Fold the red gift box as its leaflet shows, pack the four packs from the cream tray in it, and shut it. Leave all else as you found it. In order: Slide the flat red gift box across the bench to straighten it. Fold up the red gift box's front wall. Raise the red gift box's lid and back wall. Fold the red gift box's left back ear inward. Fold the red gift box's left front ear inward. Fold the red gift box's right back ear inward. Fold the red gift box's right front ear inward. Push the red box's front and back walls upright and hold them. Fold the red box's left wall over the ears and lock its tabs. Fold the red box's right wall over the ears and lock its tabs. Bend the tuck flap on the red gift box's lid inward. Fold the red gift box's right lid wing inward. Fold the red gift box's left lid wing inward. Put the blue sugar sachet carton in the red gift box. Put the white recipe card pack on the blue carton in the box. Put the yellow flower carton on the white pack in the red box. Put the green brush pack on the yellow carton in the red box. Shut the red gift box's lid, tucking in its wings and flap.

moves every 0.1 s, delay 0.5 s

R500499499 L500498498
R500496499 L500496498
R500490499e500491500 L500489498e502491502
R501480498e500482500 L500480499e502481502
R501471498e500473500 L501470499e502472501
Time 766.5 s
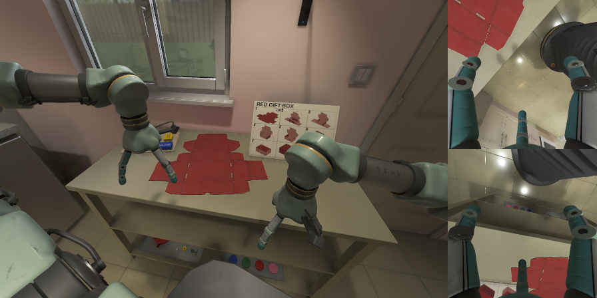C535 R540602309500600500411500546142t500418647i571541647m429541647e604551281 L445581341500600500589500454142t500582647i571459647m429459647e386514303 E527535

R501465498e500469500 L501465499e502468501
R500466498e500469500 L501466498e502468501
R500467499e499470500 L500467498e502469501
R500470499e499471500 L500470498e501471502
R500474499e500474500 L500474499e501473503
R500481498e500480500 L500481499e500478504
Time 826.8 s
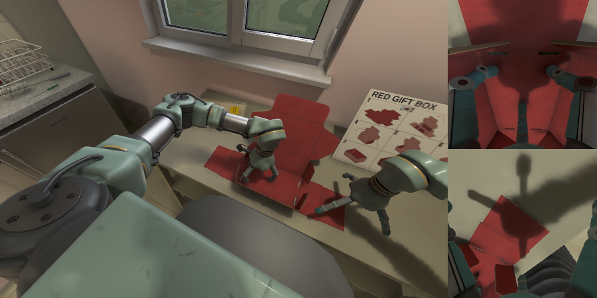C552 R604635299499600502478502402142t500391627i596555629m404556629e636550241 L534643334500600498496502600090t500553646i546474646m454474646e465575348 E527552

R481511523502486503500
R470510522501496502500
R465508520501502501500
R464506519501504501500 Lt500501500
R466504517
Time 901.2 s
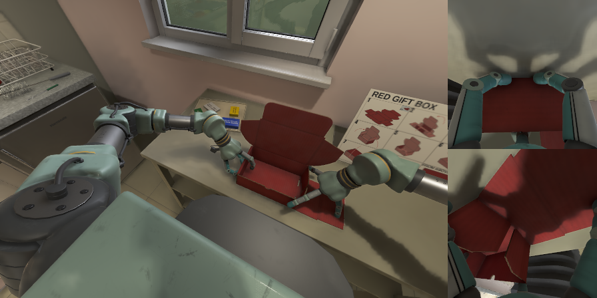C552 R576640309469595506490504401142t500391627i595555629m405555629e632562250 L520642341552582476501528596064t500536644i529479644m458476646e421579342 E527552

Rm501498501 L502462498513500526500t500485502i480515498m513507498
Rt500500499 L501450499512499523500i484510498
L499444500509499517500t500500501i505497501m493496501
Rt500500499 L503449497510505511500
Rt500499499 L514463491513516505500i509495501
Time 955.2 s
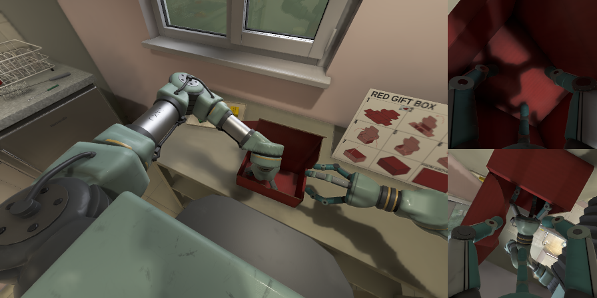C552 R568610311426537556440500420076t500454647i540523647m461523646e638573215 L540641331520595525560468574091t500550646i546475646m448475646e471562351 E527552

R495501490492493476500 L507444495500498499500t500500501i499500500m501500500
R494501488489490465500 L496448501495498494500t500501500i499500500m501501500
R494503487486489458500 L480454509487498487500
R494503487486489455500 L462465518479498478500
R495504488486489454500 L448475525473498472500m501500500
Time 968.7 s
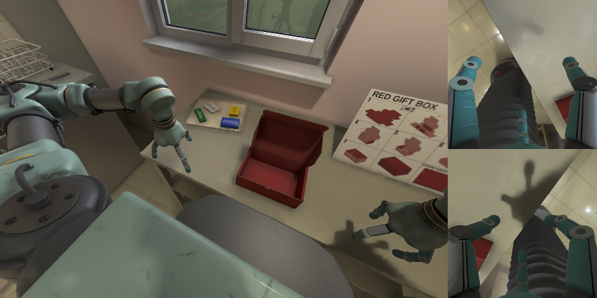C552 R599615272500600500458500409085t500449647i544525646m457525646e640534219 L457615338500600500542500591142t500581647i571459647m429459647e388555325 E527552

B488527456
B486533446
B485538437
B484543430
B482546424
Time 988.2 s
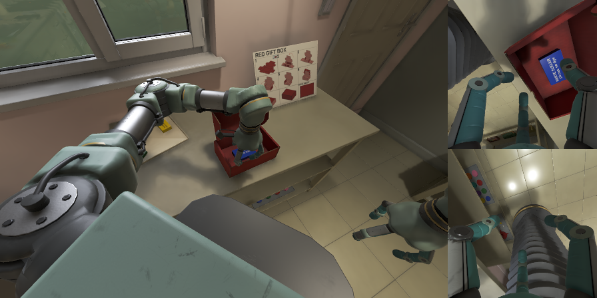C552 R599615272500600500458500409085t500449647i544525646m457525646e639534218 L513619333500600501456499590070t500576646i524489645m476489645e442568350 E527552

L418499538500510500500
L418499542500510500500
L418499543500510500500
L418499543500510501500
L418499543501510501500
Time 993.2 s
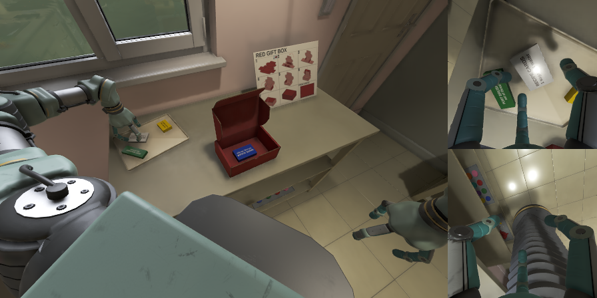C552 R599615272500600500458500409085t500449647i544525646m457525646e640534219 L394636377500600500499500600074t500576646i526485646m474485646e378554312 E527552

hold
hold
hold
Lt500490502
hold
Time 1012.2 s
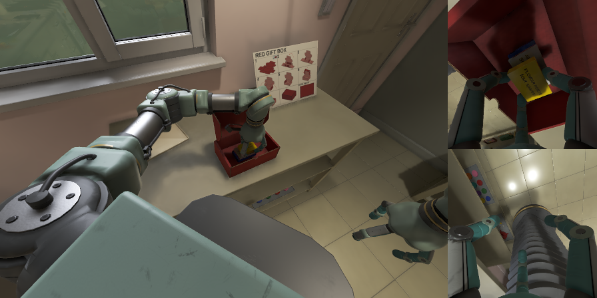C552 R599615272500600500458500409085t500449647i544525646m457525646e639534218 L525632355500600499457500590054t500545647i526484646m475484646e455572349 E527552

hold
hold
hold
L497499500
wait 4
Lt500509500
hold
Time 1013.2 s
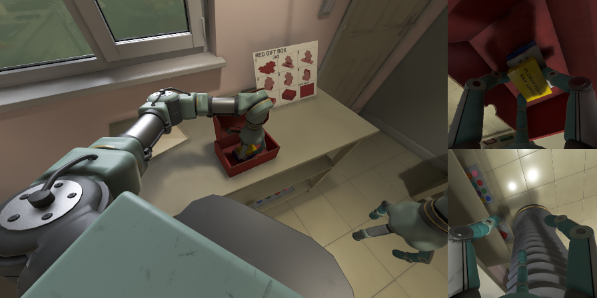C552 R599615272500600500458500409085t500449647i544525646m457525646e639534218 L525634355500600500457500590054t500545647i526484646m475484646e455574349 E527552

Lt500509500
L499499499t500509500
L499499499t500506499
Lt500501499
Lt500497500
Lt500497500
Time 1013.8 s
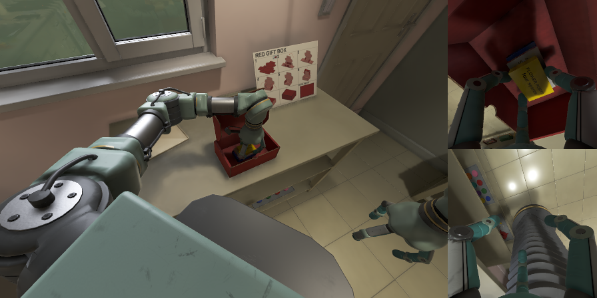C552 R599615272500600500458500409085t500449647i544525646m457525646e639534218 L525634355500600500457500590057t500553647i526488646m475488646e455574349 E527552

hold
hold
L499495498
L500490497
L500479498
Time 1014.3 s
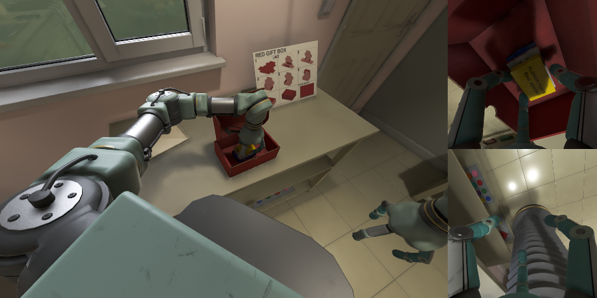C552 R599615272500600500458500409085t500449647i544525646m457525646e639534218 L525635355500600500457500590059t500558647i526489646m475488646e455574349 E527552

L499469497
L499464486
L498463471
L490471453
L479478442
L458488441
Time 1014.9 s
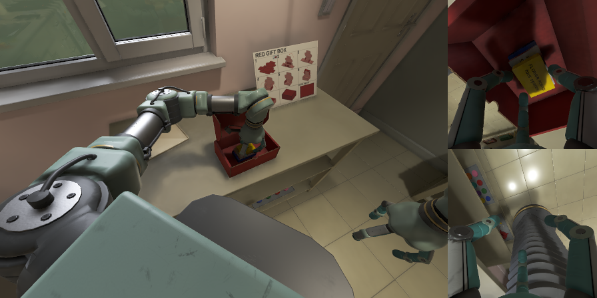C552 R599615272500600500458500409085t500449647i544525646m457525646e639534218 L525630354500600500457500590059t500556647i526489646m475488646e455572349 E527552

L438493446
L422497454500501500500
L413499463500502500500
L409500478500506500500
L408500493499510501500
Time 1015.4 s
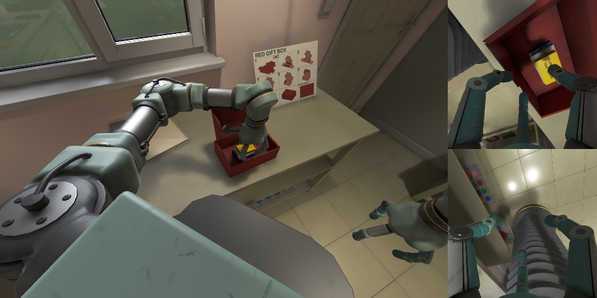C552 R599615272500600500458500409085t500449647i544525646m457525646e639534218 L520620339500600500457500590059t500556647i526489646m475488646e451568350 E527552

L408500509499515501500
L408500520499517501500
L409499526500519501500
L409499529500519500500
L409499530500519500500
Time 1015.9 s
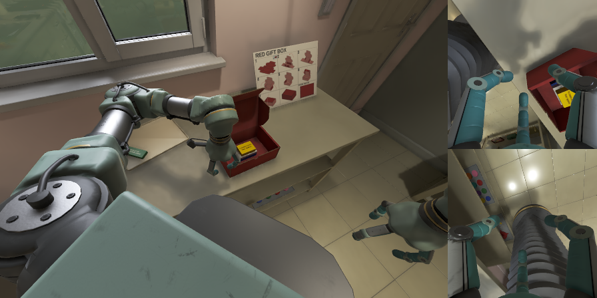C552 R599615272500600500458500409085t500449647i544525646m457525646e639534219 L490619327501600501461499592059t500556647i526489646m475488646e423567345 E527552

L409499531500519500500
L409499531501520501500
L409499531501520501500
L409499531501520501500
L409499531501520501500
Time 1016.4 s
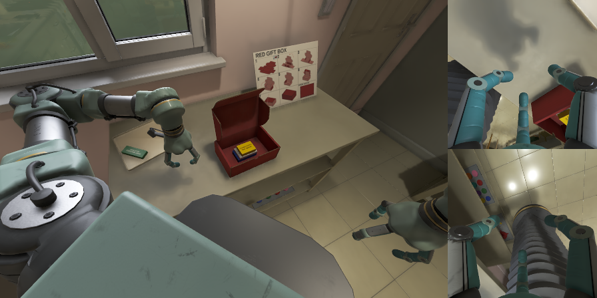C552 R599615272500600500458500409085t500449647i544525646m457525646e640534219 L456620336500600500483501599059t500556647i526489646m475488646e387557323 E527552

L410500530501520500500
L414502529501519500500
L429512523500516500500
L448523517501512501500
L469528510
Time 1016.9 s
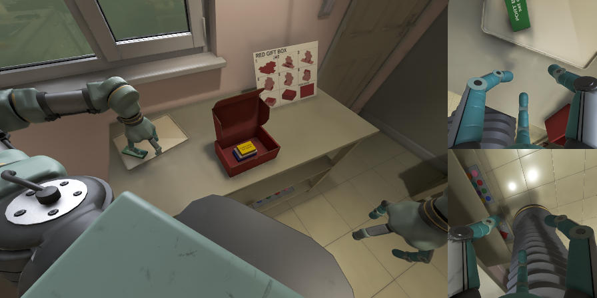C552 R599615272500600500458500409085t500449647i544525646m457525646e640534219 L426620347500600500506500600059t500556647i526489646m475488646e373549305 E527552

L485525505
L494516501
L498508499
hold
L500500499500500500500
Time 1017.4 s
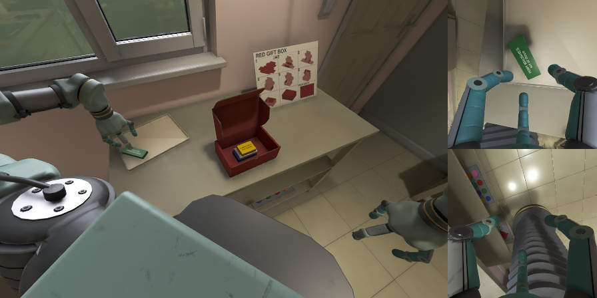C552 R599615273500600500458500409085t500449647i544525646m457525646e640534219 L397626357501600500527500596059t500556647i526489646m475488646e370544296 E527552

hold
hold
L500506498
L500513496
L499519495
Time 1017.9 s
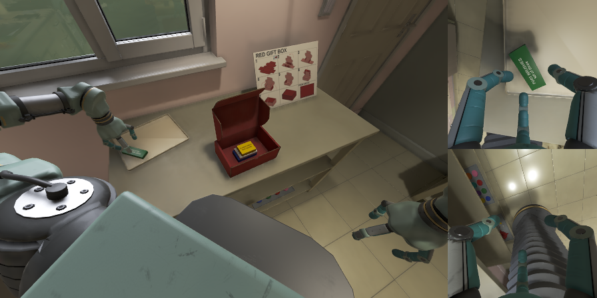C552 R599615272500600500458500409085t500449647i544525646m457525646e640534219 L395630358500600500528500596059t500556647i526489646m475488646e370545297 E527552

L499520495
L499519497
L499517498
L500515498
L500514498
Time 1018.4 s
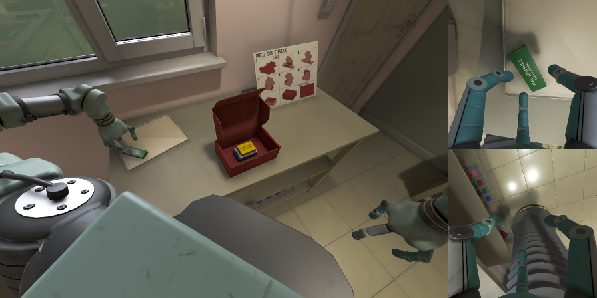C552 R599615273500600500458500409085t500449647i544525646m457525646e640534219 L395634357500600500528500596059t500556647i526489646m475488646e370545298 E527552

hold
L500505499
hold
hold
hold
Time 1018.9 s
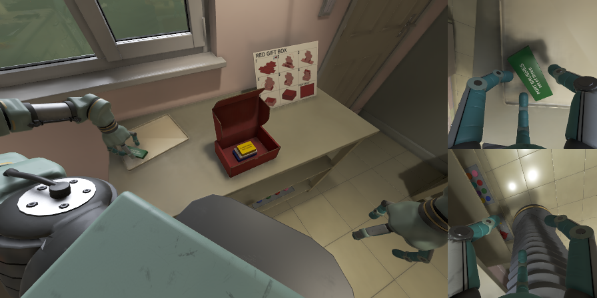C552 R599615272500600500458500409085t500449647i544525646m457525646e640534219 L395641357500600500528500596059t500556647i526489646m475488646e371547300 E527552

hold
hold
L501498499
L502498499
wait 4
Lt500490500
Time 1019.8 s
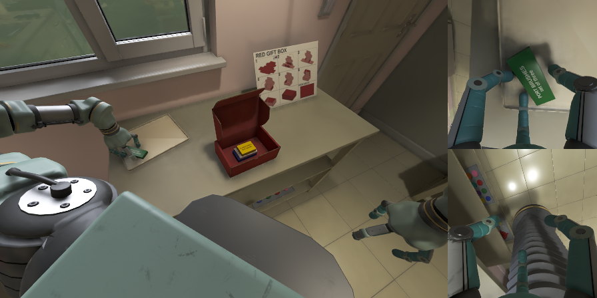C552 R599615272500600500458500409085t500449647i544525646m457525646e640534219 L395642357500600500528500596059t500556647i526489646m475488646e371547301 E527552

Lt500493501
Lt500493501
Lt500494501
Lt500493501
Lt500493500
Lt500493500
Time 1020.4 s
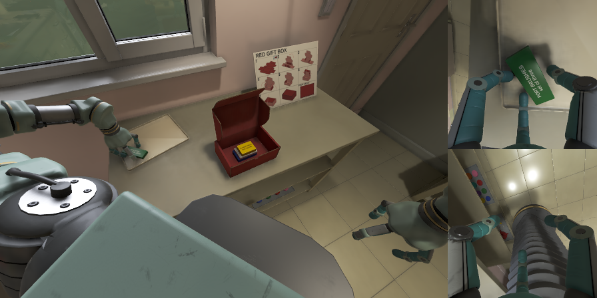C552 R599615272500600500458500409085t500449647i544525646m457525646e640534219 L395642357500600500528500596054t500550647i526489646m475488646e371547301 E527552

Lt500492500
Lt500492499
Lt500491499
hold
Lt500493499i500503500m500503500
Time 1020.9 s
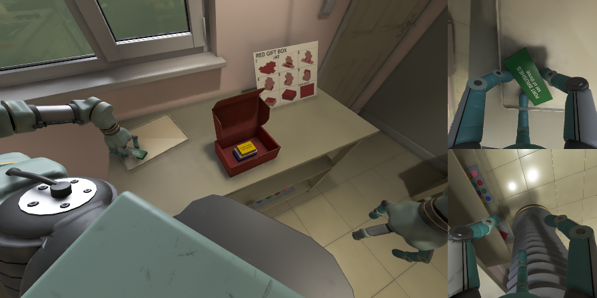C552 R599615272500600500458500409085t500449647i544525646m457525646e640534219 L395642357500600500528500596049t500541648i526488646m475488646e371547301 E527552

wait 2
L500487499
L501476498e496497492
L504463496e493495486
L510456491
L521451484
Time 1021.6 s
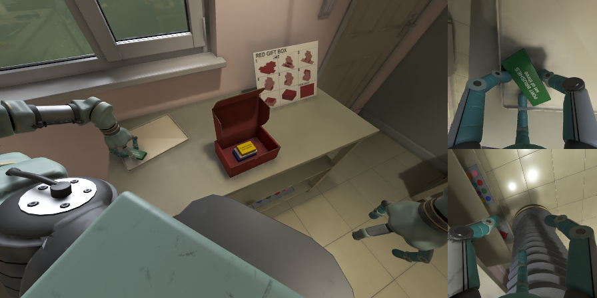C552 R599615272500600500458500409085t500449647i544525646m457525646e640534219 L395642357500600500528500596048t500538649i526486646m475486646e371547301 E527552

L535450477500498500500
L552459472500493500500
L568470469500488500500
L579482469500484500500
L586490470500481500500
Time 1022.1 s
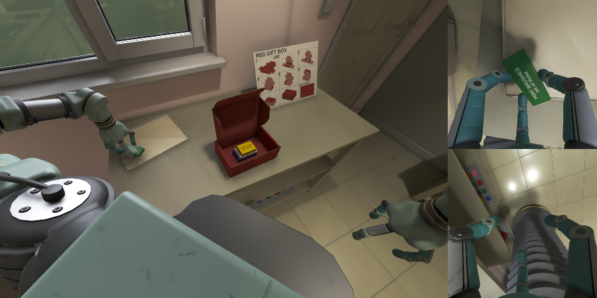C552 R599615272500600500458500409085t500449647i544525646m457525646e640534219 L397632356500600500528500596048t500538649i526486646m475486646e370546297 E527552

L590495470500480500500
L591498470500478499500
L591499470500478499500
L591499471500478499500e556533571
L592498472500478499500e571533574
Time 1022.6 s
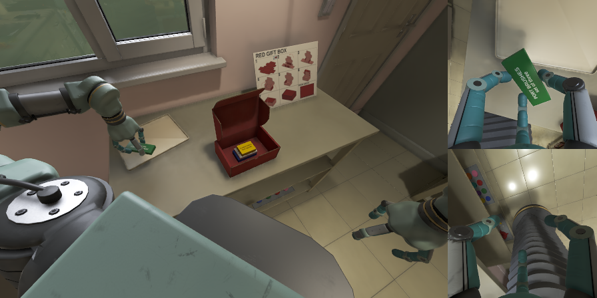C552 R599615273500600500458500409085t500449647i544525646m457525646e640534219 L422619345500600501515500599048t500538649i526486646m475486646e370546299 E527552

L592498473500478500500
L591498472500478500500
L591498472500478500500
L591498479499481499500
L591498491499484499500
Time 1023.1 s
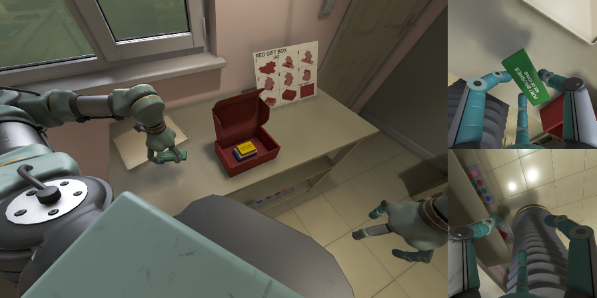C552 R599615272500600500458500409085t500449647i544525646m457525646e640534219 L456619334500600500487500599048t500538649i526486646m475486646e387557323 E527552

L588499507
L585499522500494499500
L581499533
L575499540
L557501546
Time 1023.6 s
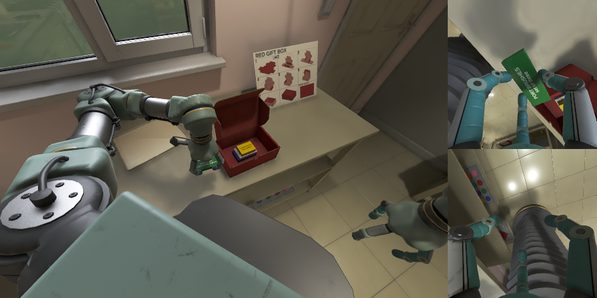C552 R599615272500600500458500409085t500449647i544525646m457525646e639534219 L490619326499600500462500592048t500538649i526486646m475486646e424569345 E527552

L537504551
L517507554
L504511552
L498518539
L497524524
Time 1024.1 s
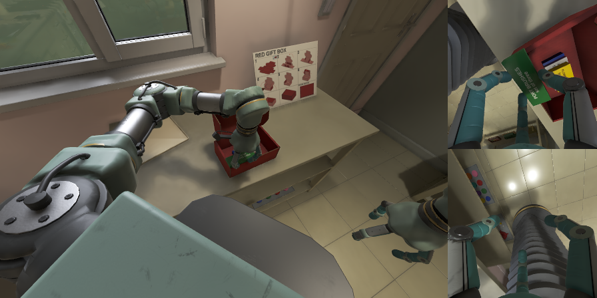C552 R599615272500600500458500409085t500449647i544525646m457525646e639534219 L520620338499600499457500590048t500538649i526486646m475486646e452569350 E527552

L498524510
L499519503
L499511501
hold
hold
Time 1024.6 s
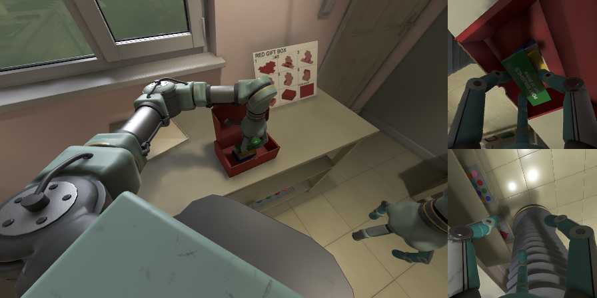C552 R599615272500600500458500409085t500449647i544525646m457525646e639534218 L525625355500600499457501590048t500538649i526486646m475486646e454569350 E527552

hold
L499499499
hold
hold
hold
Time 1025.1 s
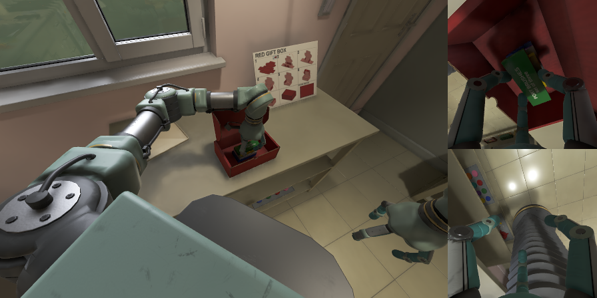C552 R599615272500600500458500409085t500449647i544525646m457525646e639535218 L525630356500600500457500590048t500538649i526486646m475486646e454572349 E527552

L498499499
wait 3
Lt500507500
Lt500509501
Lt500509501
Lt500509500
Lt500508500
Lt500507499
Lt500504499
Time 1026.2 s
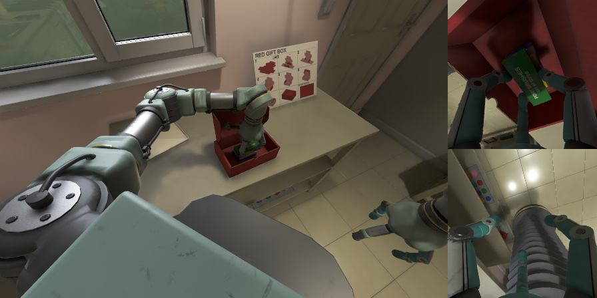C552 R599615272500600500458500409085t500449647i544525646m457525646e639535219 L524630356500600500457500590050t500544649i526488646m475488646e454572349 E527552

Lt500504498
Lt500504499
Lt500504499
hold
Lt500500499
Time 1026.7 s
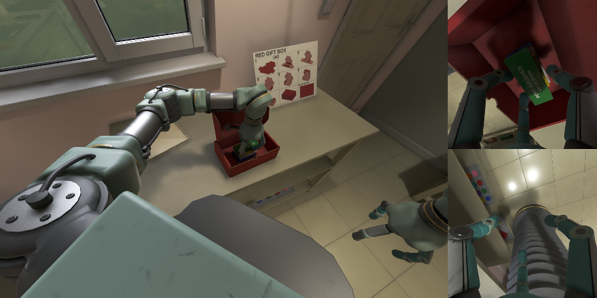C552 R599615272500600500458500409085t500449647i544525646m457525646e639535218 L524630356500600500457500590058t500555649i526489646m475489646e454572349 E527552

hold
Lt500499500
Lt500488500i515487501m484487501
L499496498t500496500i522483501m477483501
L500491497t500506500i525482500m474482500
L500482498
L500472497500499500500
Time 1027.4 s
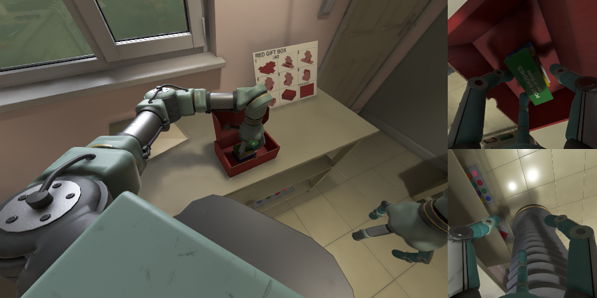C552 R599615272500600500458500409085t500449647i544525646m457525646e639535218 L524630356500600500457500590060t500559647i526489646m475489646e454572349 E527552

L506462486500497500500
L512453473500494500500
L517445463500490500500
L516439462500486500500
L512431472500480500500
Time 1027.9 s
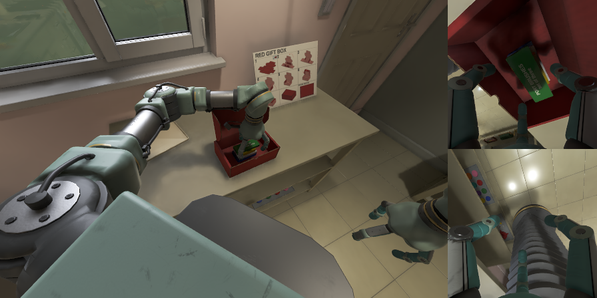C552 R599615272500600500458500409085t500449647i544525646m457525646e639535218 L525626356500600500457500590106t500561647i552470647m447470647e454570350 E527552

L506424484500475500500
L503420489500473500500
L504419487499474500500
L510424475499479500500e523446494
L516433465499485500500
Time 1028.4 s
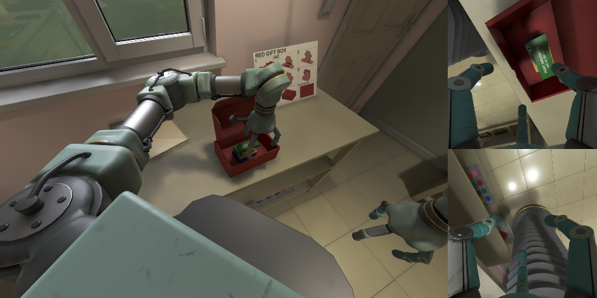C552 R599615272500600500458500409085t500449647i544525646m457525646e639535219 L530607345500600500445500583107t500562647i553469646m446469646e461559351 E527552

L514453469
L509473479
hold
hold
L498498499500500500500
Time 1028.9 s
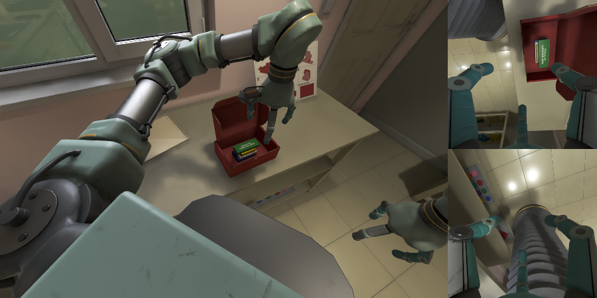C552 R599615272500600500458500409085t500449647i544525646m457525646e639534218 L533578338500600500422500563108t500562647i553469646m446469646e468540350 E527552

hold
L499499499 B501499501
B505496511
B512489528
B520482546
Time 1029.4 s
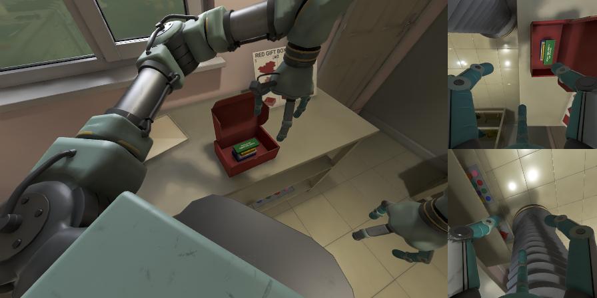C552 R599615272500600500458500409085t500449647i544525646m457525646e639534219 L536571333500600500420500560108t500562647i553469646m446469646e471535349 E527552

B526477557
B527477559
B524480552
B517486537
B508494517
